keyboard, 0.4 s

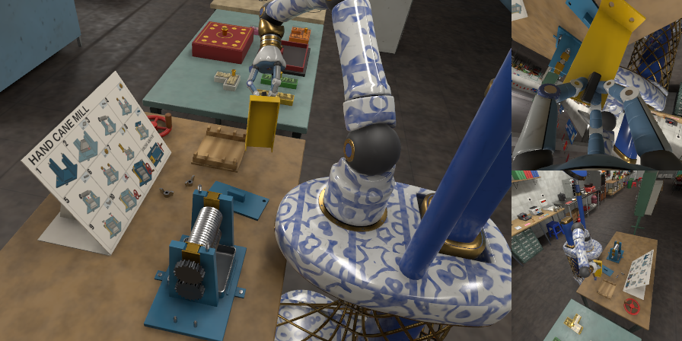R 79 554 957, 0 65 -76, 100 -1 -1, 8, tips 0 -23 147, 7 1 145, -5 1 145. Base. Camera 807, 5 65 76, 100 -8 0

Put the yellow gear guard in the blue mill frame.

> z3 B 7 33 0.1
